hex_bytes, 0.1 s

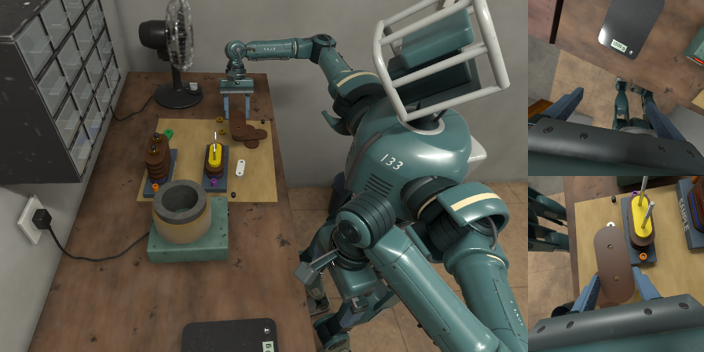R -48 707 958, 6 88 -47, -99 -1 -14, 57. L 158 569 274, 0 100 1, -30 -1 95, 110. Base. Camera 1747, 5 72 69, 100 -6 0

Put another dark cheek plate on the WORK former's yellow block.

8DD87979F7E781281A923800800800800800800000800800800
